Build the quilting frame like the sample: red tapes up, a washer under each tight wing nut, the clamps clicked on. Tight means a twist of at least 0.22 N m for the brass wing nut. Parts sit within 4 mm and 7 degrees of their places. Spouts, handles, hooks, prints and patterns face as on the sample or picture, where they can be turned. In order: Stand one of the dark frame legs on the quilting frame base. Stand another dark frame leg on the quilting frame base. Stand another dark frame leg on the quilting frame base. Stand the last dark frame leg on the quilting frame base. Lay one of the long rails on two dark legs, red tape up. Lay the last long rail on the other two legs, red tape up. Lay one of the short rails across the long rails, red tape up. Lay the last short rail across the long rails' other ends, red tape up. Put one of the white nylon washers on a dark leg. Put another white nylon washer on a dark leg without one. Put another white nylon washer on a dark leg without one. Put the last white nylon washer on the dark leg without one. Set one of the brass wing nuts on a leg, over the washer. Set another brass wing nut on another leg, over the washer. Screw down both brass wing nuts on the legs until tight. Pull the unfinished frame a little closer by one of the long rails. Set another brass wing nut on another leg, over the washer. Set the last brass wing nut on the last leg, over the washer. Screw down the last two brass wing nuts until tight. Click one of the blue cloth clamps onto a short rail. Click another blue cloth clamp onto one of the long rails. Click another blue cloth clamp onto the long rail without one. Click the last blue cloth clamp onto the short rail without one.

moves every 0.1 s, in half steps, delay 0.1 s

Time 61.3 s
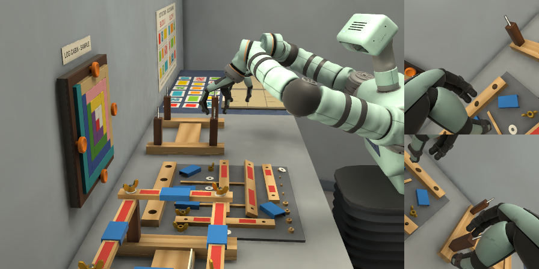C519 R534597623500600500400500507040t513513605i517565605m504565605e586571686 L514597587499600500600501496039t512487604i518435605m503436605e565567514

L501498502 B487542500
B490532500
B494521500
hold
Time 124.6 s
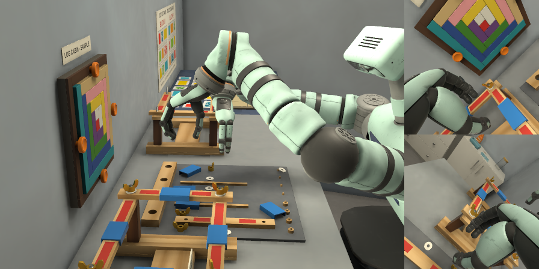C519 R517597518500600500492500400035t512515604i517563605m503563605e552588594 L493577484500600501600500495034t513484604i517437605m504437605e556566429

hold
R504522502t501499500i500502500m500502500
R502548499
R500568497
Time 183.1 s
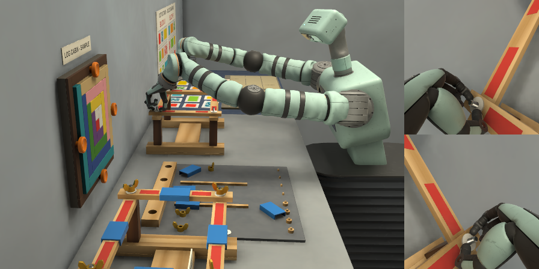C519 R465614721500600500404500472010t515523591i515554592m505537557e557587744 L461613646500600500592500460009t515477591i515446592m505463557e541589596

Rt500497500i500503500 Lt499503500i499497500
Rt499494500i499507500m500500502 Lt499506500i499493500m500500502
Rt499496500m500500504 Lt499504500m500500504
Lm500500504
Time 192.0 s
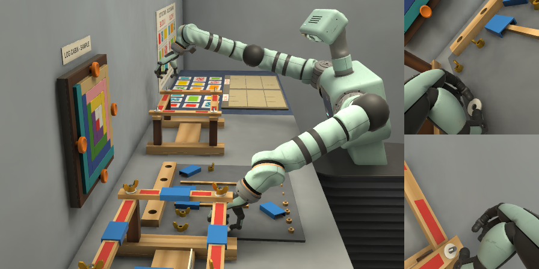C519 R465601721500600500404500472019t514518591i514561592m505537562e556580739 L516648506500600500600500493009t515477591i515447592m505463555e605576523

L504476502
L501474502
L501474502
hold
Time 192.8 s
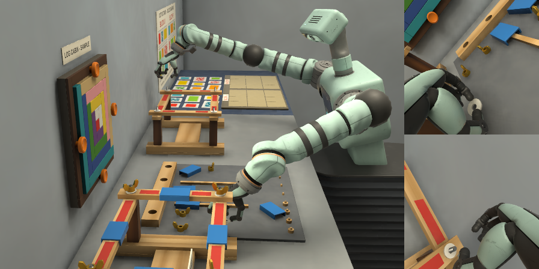C519 R465601721500600500404500472019t514518591i514561592m505537562e556580739 L516643506500600500600500493009t515477591i515447592m505463555e606574524

R510496502 L501488531500504500500
R517496501 L499480557500506500500
R520496501 L496472581501508502500
R521496503 L495470595501510502500
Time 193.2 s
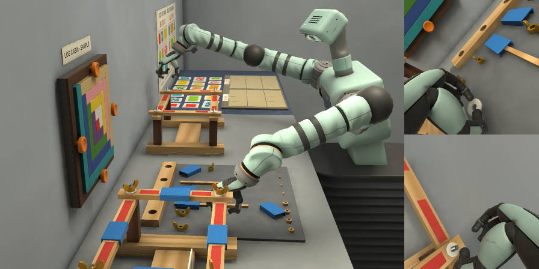C519 R467600721500600500404500472019t514518591i514561592m505537562e557580742 L515640518499600500599501489009t515477591i515447592m505463555e607571525

R523496502 L496470599500510500500
R524496500 L494468600502512499500
R527496500 L493468599502512499500
R528496499 L494470600500510500500
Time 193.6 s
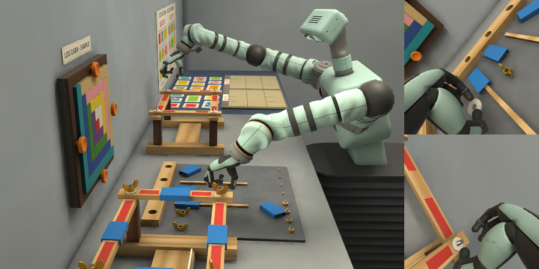C519 R472600721500600500404500472019t514518591i514561592m505537562e560581748 L513633540500600500598500481009t515477591i515447592m505463555e607570526

R531494499e515494524 L494468600501510502500
R531494499 L494468600503512500500
R531494499 L494468600502512499500
R531496499 L493470599500510500500e446554496
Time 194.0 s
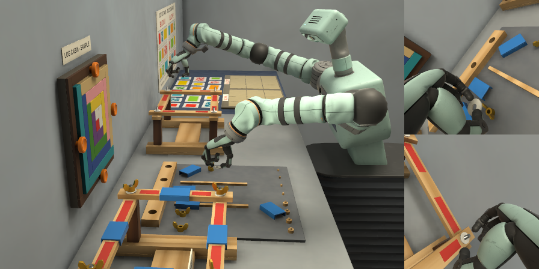C519 R478599720500600500404500472019t514518591i514561592m505537562e564580755 L512627562500600500596500473009t515477591i515447592m505463555e601577524

R531496499 L493470599501510502500e436552505
R533494501 L493468602503512500500e427552513
R533494501 L494468600502512499500e421542521
R531494499 L494470600500510500500e417538532
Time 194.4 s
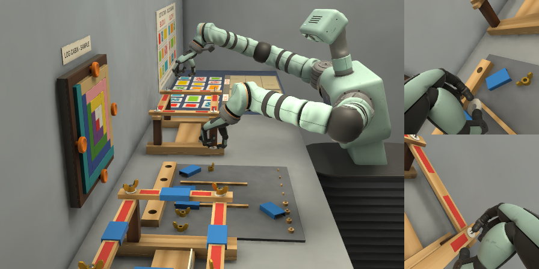C519 R485599720500600500404500472019t514518591i514561592m505537562e569579760 L510621584500600500594500465009t515477591i515447592m505463555e586587527

R531494499 L494470600500510500500e416532541
R531492499 L493468599501510502500e420520548
R531494499 L496470599501512502500e422510557
R531496499 L496470599500512500500
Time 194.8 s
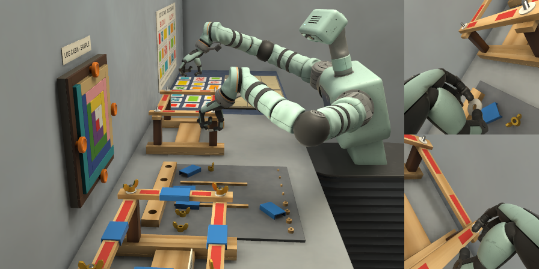C519 R491598719500600500404500472019t514518591i514561592m505537562e573578764 L508615607500600500590500457009t515477591i515447592m505463555e569591537

R528494499 L493468599500510500500
R526496499 L493470599501510502500
R526494499 L494470600501510502500
R524494497 L496468599501510502500
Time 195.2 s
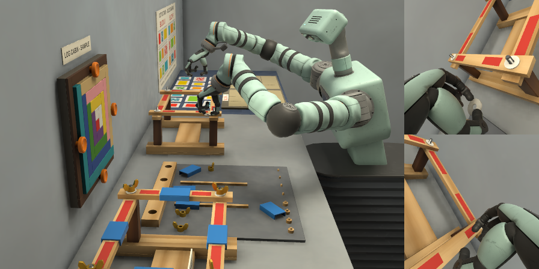C519 R496598719500600500404500472019t514518591i514561592m505537562e576578767 L506608629500600500587500451009t515477591i515447592m505463555e554589553

R523494499 L495468597501512502500
R523494499 L495470597503512500500
R520494499 L495470597503510500500
R519496497 L493470596501510502500
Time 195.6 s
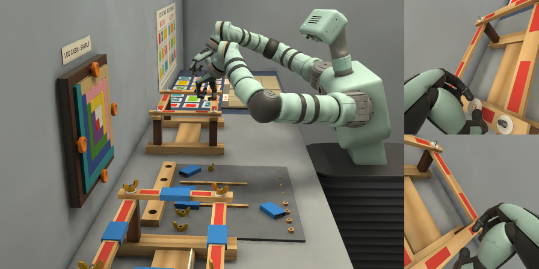C519 R501597719500600500404500472019t514518591i514561592m505537562e579577769 L504602651500600500582500443009t515477591i515447592m505463555e545585572

R517496498 L492472589501510502500
R514494498 L494474579501508502500
R513494497 L497478561501506502500
R513496497 L498484544501506502500
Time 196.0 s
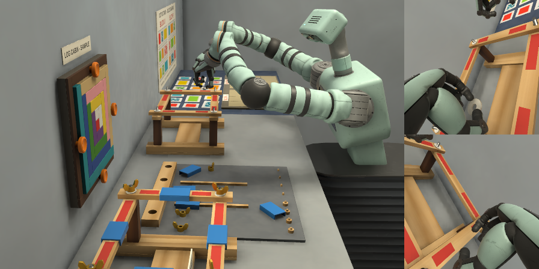C519 R504597719500600500404500472019t514518591i514561592m505537562e581576770 L502597670500600500579499438009t515477591i515447592m505463555e543581589

L500492521
hold
L502496496
hold
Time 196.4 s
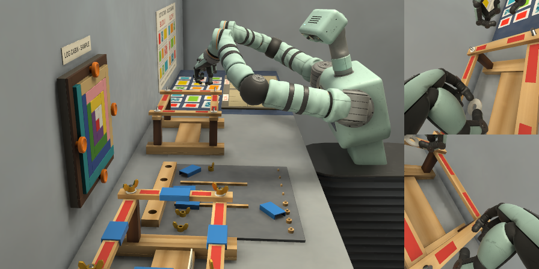C519 R504597719500600500404500472019t514518591i514561592m505537562e581576771 L502596673500600500578500437009t515477591i515447592m505463555e542580592

hold
hold
L502498496
R500494497 L502498493
hold
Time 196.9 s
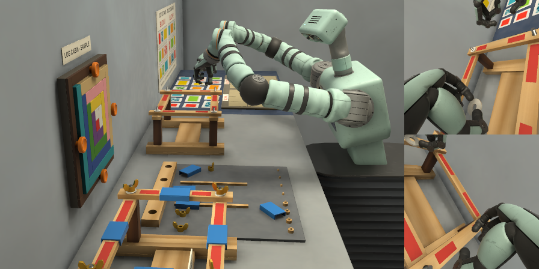C519 R504597719500600500404500472019t514518591i514561592m505537562e581576771 L502596672500600500578500437009t515477591i515447592m505463555e542580592

hold
hold
B500499500
B499492500
B496480500
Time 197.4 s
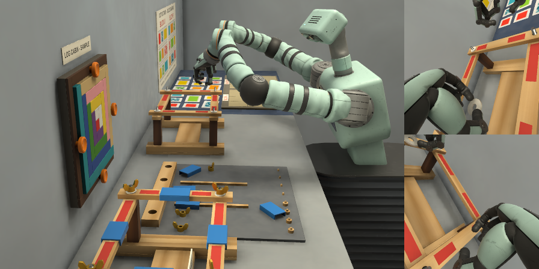C519 R504597719500600500404500472019t514518591i514561592m505537562e581576772 L502596672500600500578500437009t515477591i515447592m505463555e543580593

B493467500
B491456500
B490447501
B489443501
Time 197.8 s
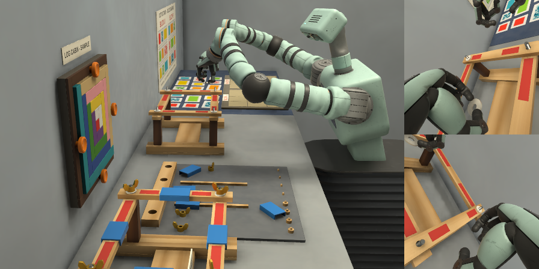C519 R509597735500600500404500472019t514518591i514561592m505537562e587576790 L507596688500600500578500437009t515477591i515447592m505463555e548580612

B488443500
R502498496 B489447500
R503496495 B491454500
B493465500
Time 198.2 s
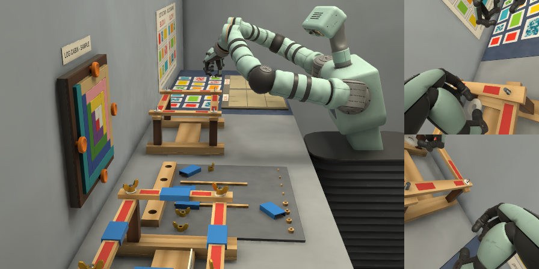C519 R515597760500600499404500472019t514518591i514561592m505537562e592576813 L513596713500600500578500437009t515477591i515447592m505463555e554580634

B495478500
B498491500
hold
hold
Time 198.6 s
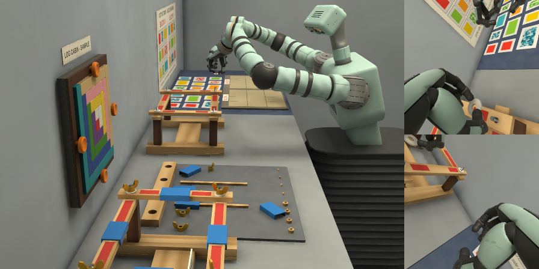C519 R517597768500600500404500472019t514518591i514561592m505537562e594576819 L515596721500600500578500437009t515477591i515447592m505463555e556581640

hold
hold
hold
hold
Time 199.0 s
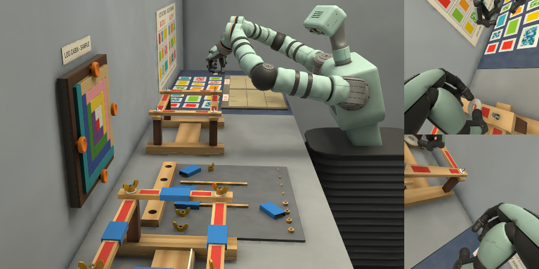C519 R517597768500600500404500472019t514518591i514561592m505537562e594576819 L515596720500600500578500437009t515477591i515447592m505463555e556580640

hold
hold
hold
L499510496
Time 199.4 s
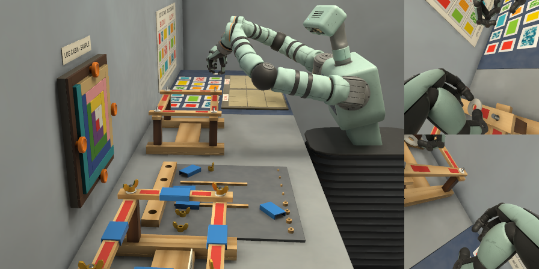C519 R517597767500600500404500472019t514518591i514561592m505537562e594576819 L515596720500600500578500437009t515477591i515447592m505463555e556580640

L496524493
L498528494
L500526494500498500500
L503514497
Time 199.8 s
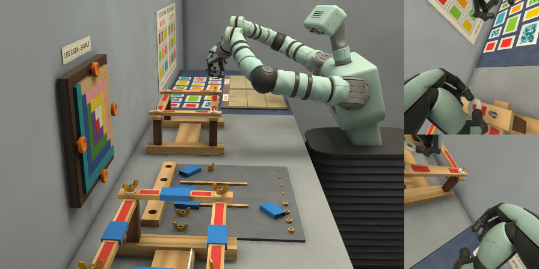C519 R517597767500600500404500472019t514518591i514561592m505537562e594576819 L514602719500600500578500437009t515477591i515447592m505463555e555584638

hold
hold
hold
L502508499
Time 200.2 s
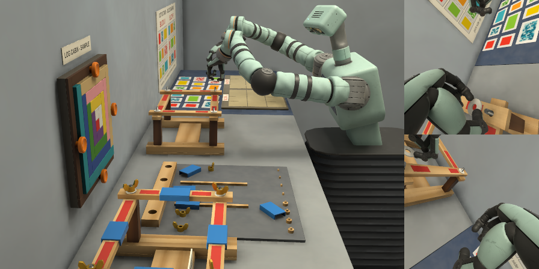C519 R517597767500600500404500472019t514518591i514561592m505537562e594576819 L514603719500600500578500438009t515477591i515447592m505463555e555585638

L502520499t500498499i500504498m500499499
L503524497m500499500
L504520499
L504510499m500500501
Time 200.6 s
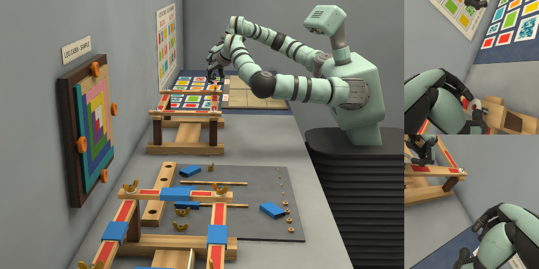C519 R517597767500600500404500472019t514518591i514561592m505537562e594576819 L514608720500600500578500438010t515477591i515447592m505462555e555588638

hold
Lt500499499m500501501
hold
Li501503498m500500501
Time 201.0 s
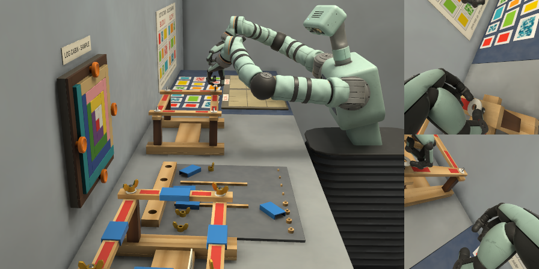C519 R517597767500600500404500472019t514518591i514561592m505537562e594576819 L514609720500600500578500438009t515477591i515447592m505463556e555588638

L500498497m500500501
L502500499
L502504499i500503499
L502506499
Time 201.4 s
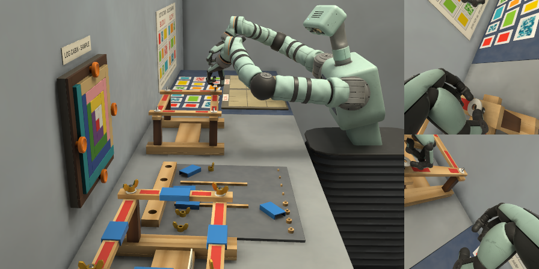C519 R517597767500600500404500472019t514518591i514561592m505537562e594576819 L514610720500600500578500438009t515477591i515447591m505463557e555589638

hold
hold
hold
L503500497
L503504497
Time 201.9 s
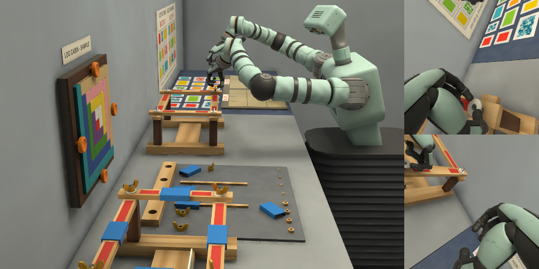C519 R517597767500600500404500472019t514518591i514561592m505537562e594576819 L514610720500600500578500438009t515477591i515447591m505463557e555589638

L503506497
L503508497
L503506497
L502504499
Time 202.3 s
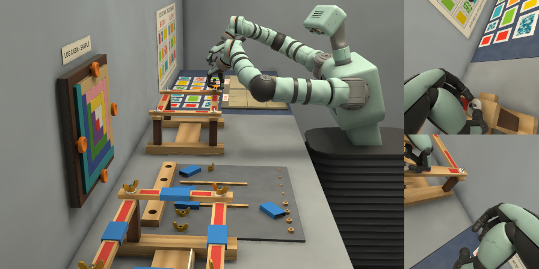C519 R517597767500600500404500472019t514518591i514561592m505537562e594576819 L514613720500600500578500438009t515477591i515447592m505463557e555590637

L502502499
hold
hold
Lt499499499i500502499
